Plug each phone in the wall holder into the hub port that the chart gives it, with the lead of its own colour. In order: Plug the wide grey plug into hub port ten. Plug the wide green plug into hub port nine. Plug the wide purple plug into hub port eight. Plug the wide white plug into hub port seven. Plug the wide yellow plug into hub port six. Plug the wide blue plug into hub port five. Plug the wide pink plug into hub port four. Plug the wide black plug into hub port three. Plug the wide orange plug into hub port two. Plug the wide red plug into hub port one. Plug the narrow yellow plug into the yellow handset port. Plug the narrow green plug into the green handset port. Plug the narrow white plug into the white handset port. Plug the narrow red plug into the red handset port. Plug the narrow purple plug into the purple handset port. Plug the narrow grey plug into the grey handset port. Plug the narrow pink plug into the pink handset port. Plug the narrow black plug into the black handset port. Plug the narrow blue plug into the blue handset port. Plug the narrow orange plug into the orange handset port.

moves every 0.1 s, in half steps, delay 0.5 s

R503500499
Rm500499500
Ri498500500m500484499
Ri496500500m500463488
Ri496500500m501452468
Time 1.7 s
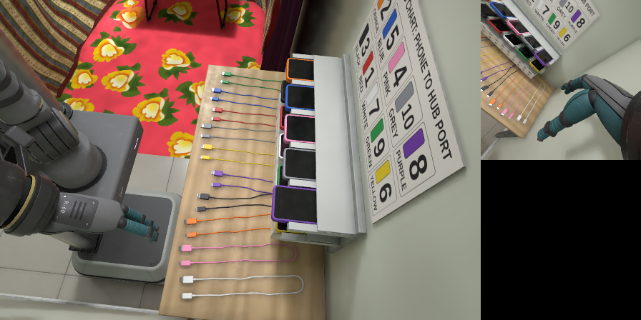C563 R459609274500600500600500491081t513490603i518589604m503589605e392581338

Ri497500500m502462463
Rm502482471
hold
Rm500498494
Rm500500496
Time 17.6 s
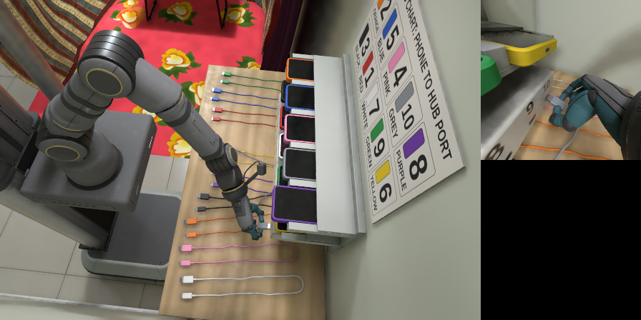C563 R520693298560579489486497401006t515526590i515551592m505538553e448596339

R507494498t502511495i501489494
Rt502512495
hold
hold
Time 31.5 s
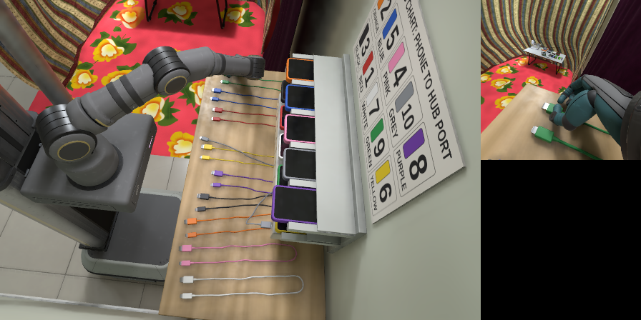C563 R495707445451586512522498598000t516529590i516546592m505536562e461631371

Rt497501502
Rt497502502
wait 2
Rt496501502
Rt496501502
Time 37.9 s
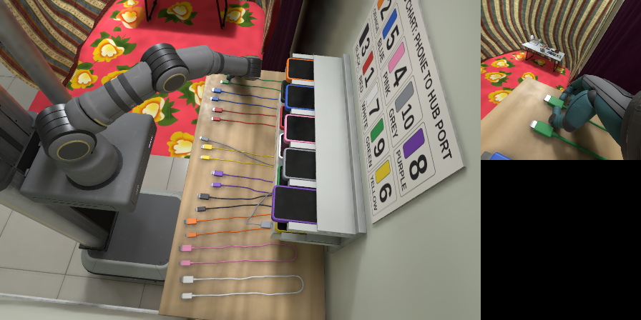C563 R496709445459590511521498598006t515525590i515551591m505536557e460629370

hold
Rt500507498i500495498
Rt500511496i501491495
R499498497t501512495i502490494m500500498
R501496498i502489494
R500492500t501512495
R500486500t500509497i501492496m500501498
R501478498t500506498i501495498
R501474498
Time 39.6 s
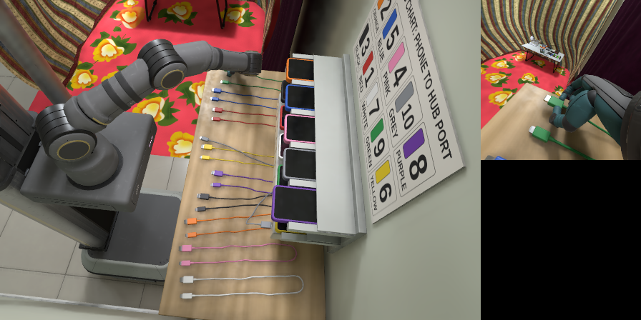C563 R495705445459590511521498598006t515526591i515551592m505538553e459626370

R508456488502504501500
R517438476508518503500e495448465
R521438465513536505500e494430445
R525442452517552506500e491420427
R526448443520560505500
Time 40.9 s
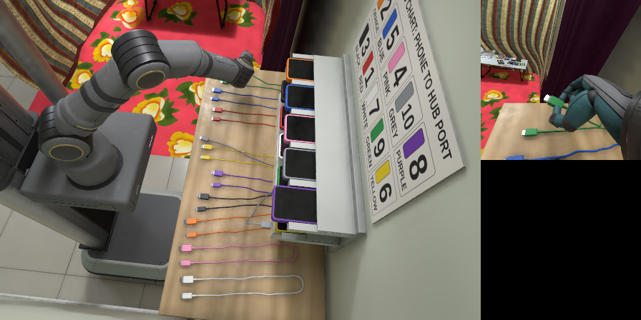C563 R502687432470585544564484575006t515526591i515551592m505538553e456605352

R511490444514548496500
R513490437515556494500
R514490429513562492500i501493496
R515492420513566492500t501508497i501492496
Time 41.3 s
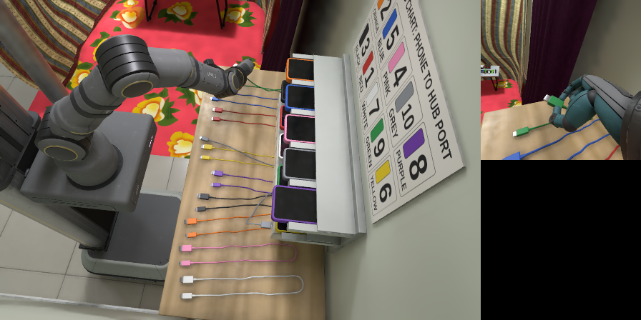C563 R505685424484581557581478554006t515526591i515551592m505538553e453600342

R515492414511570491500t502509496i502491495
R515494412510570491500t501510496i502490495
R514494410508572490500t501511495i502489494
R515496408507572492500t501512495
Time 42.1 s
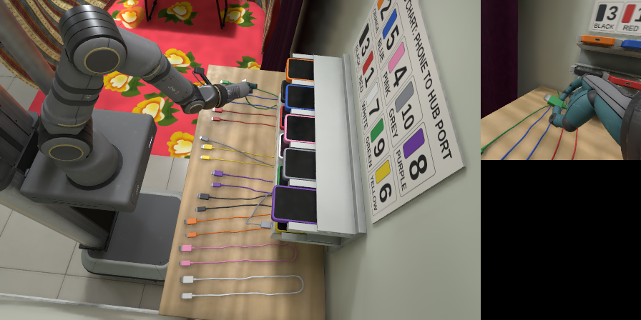C563 R509682402532571562594468489006t515526591i515551592m505538553e441591347

R515496389505572504500
R517496383506572506500
R516496379509570510500
R518496375513568513500
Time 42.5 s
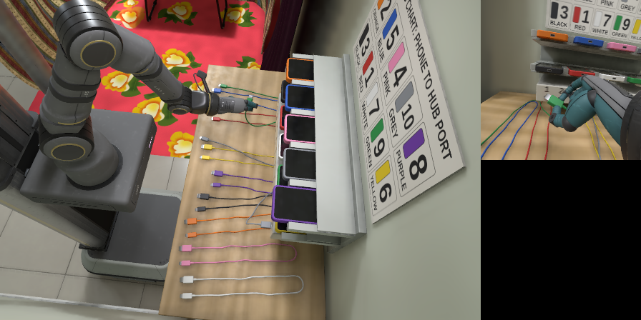C563 R512681385557568547581465452006t515526591i515551592m505538553e438590350

R516498372514566515500
R513500371518562517500
R507506369519560517500
R503510368520556515500
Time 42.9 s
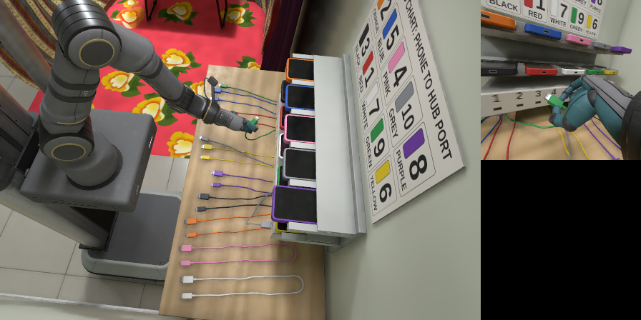C563 R514681366570568522556468423006t515526591i515551591m505538553e438590350

R497518368522554516500
R494524371522548516500t501510495i502491495
R495534380519538513500t500506497i501494497
R500542394514528507500t500505498i501495498
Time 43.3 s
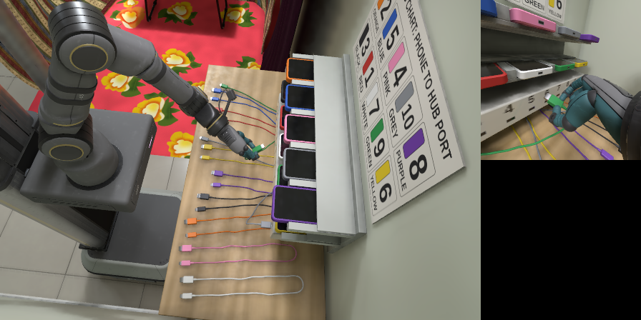C563 R516681344568573502526479406006t515526591i515550591m505538553e437589346

R514544422
R523538451
R523524476t500507497i501494497
R514512490t501505498i501495498
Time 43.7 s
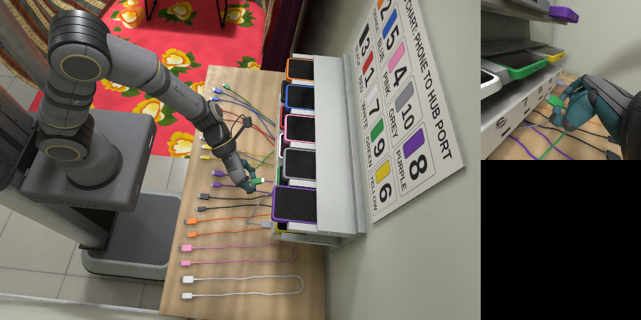C563 R515684322561579493497493400006t515526591i515550591m505538553e438589341

hold
hold
Ri501495497
hold
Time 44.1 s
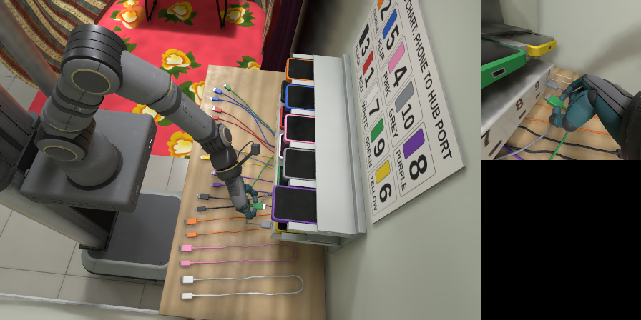C563 R517691310558581491488498401006t515526591i515550592m505538553e443592337

hold
hold
hold
R500500500
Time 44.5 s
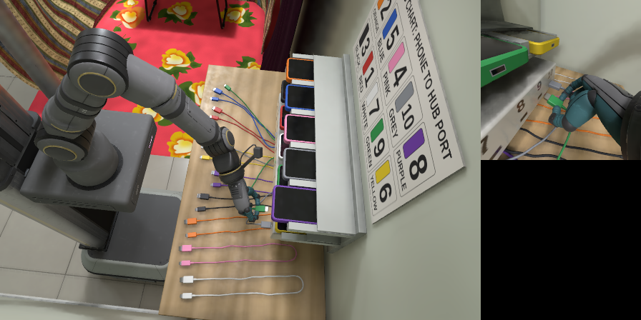C563 R518692309558581491488497401006t515526591i515551592m505538553e445593337

hold
hold
R503504499
R506506500
R509508499
R511508499
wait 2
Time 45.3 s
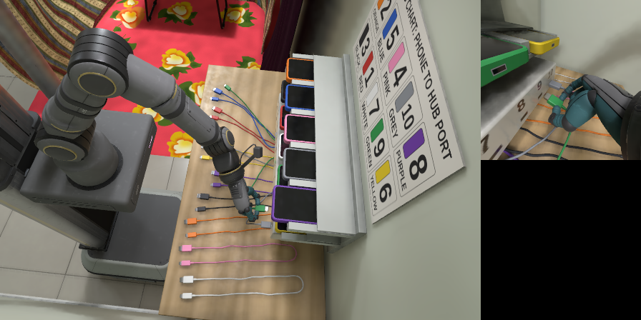C563 R518692309558581491488497401006t516526591i515551591m505538553e445593337

hold
hold
R504500499
R508500501
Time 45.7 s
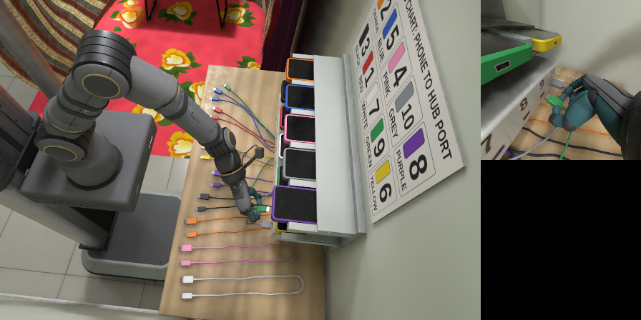C563 R519693309558581491488497401006t516526591i515551591m505538553e447594337

R511500499
R509500499
R507496498
R507492498
R505490498t500507497i501494497
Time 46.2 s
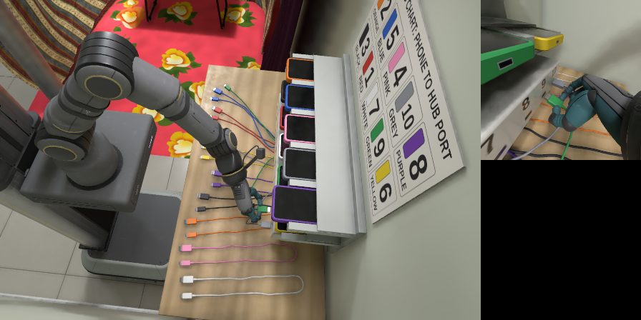C563 R520694309558581491488497401006t516526591i515551591m505538553e447595337

R506490496t500508496i501493496
R505492498t501509496i502491496
R507492498t502510496i502490495
R506494500t502511495i502489494
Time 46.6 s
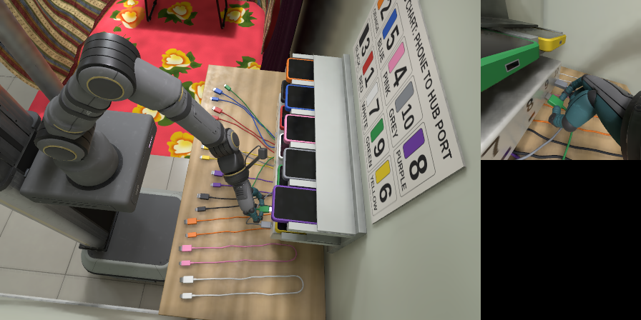C563 R521693309558581491488497401006t515526591i515551591m505538553e448595337

Rt502512495
hold
hold
hold
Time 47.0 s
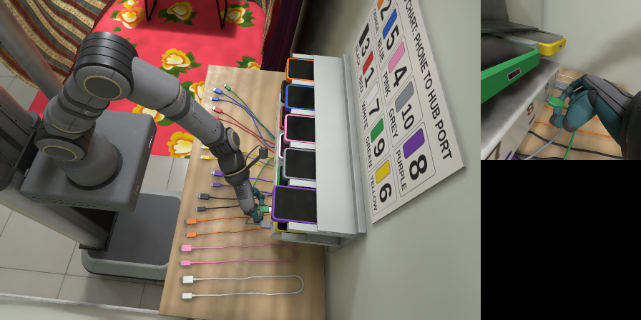C563 R521692309558581491488497401006t514526590i516551592m505538553e447595337

hold
hold
hold
Rt503516492i503485491
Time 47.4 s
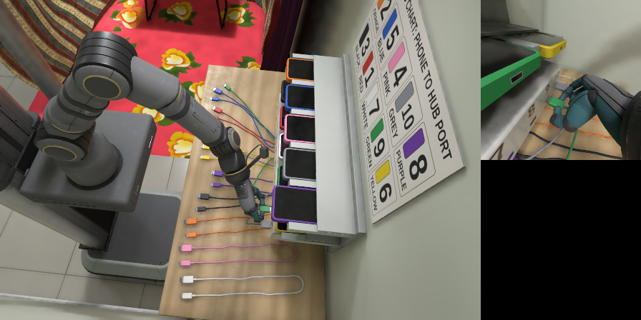C563 R521692309558581491488497401006t514526590i515551591m505538553e447594337

R504498499t504517491i504484490
R508498501i504483489
R510498501t504517491
R513498500
R515498499500500500500
R517500500
R517500500
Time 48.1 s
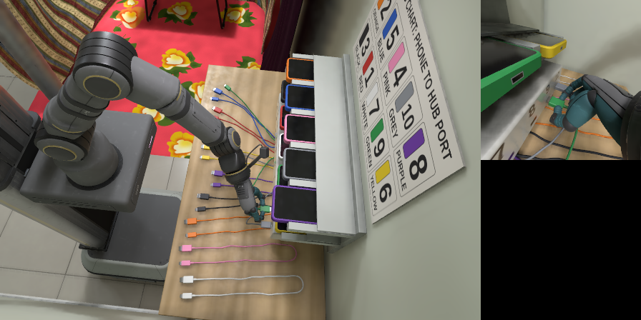C563 R521692309558581491488497401005t514527590i515551591m505538553e447594337

R515502501
hold
hold
hold
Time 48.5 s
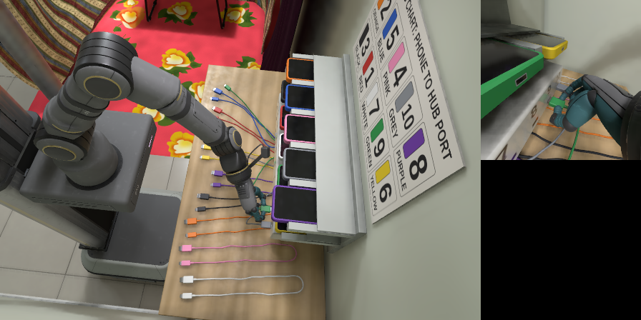C563 R522691309558581491488497401005t514527590i515551591m505538553e447595337

R506500500t502509496i502491495
R502498501t500501500i500499500
Rt500499500i500501500
R502498501t500498500i500501500
R500494500t500497501i500502500
R498488499t500497501i500502499
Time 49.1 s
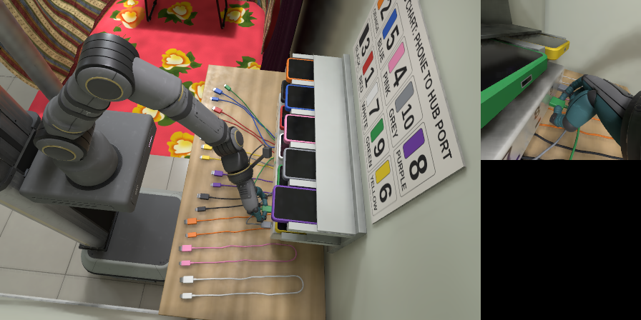C563 R523691309558581491488497401005t514527590i515551591m505538553e448595337

R492482499t500495501i499505500m500499504
R483476500t500497500i499505500m500498506
R470470502500496500500i499503500m500498506
R460464501496488499500i500501500m500500506
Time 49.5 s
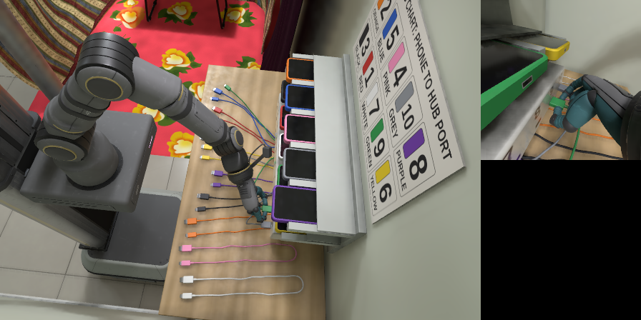C563 R523691309558581491488497401008t514525590i515553592m505538553e448595337

R470468500492470497500t501500500
R487478500489452494500
R504490499487442494500m500500502
R510498501487440494500
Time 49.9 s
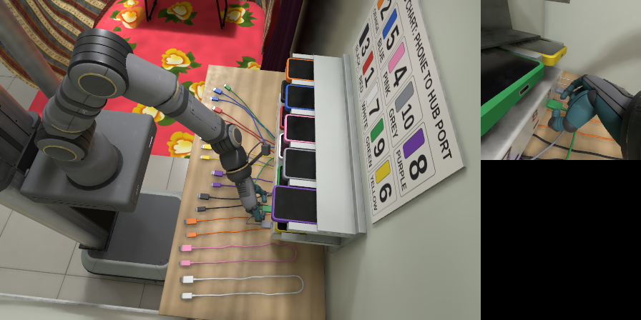C563 R521688309558581491488497401014t513521591i514558591m505536557e445593337

R509502503488444492500
R507502504490446492500
R502502505492446491500
R499502508492446491500
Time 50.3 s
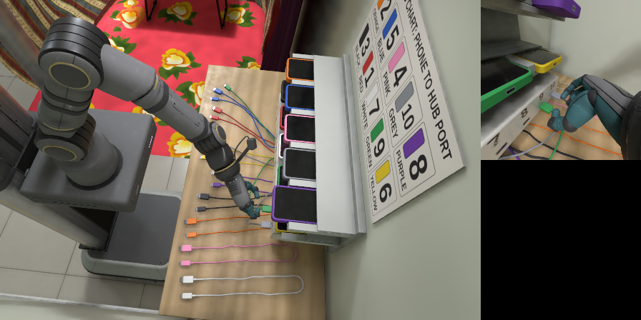C563 R518683310561579498506493400014t514521591i514558591m505537561e438588337

R495502509492444491500
R492504512492444491500
R490502511495442490500
R485502514497438490500
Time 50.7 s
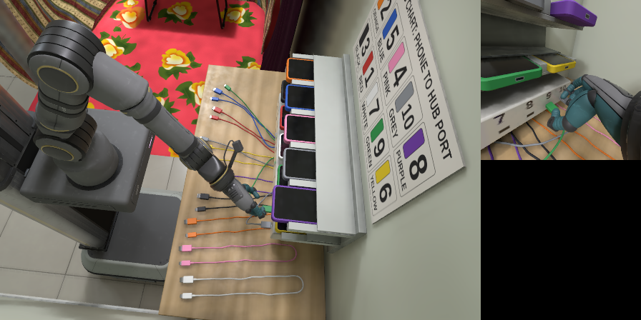C563 R519683311562577513537485408014t514521591i514558591m505536563e436587334

R482502515497436490500
R478502516497432490500
R473504518497428490500
R470502519496426492500
